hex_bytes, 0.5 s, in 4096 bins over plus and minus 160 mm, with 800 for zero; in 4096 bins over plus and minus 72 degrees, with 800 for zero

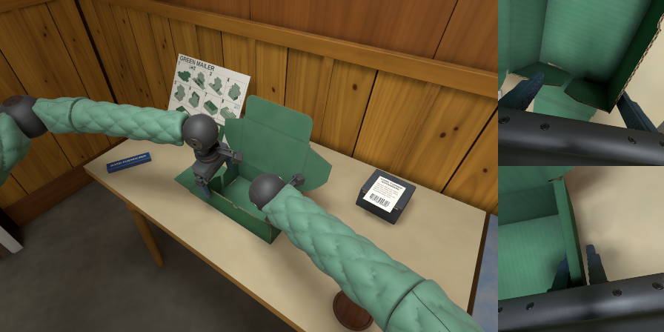R 94 675 487, 30 91 29, 80 -7 -60, 18. L -105 622 599, 11 98 16, -53 19 -82, 107. Base. Camera 697, -2 69 73, 100 2 0

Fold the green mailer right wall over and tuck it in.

8967EB6708937A884CD948017F880B7FF7FB80100E800800800
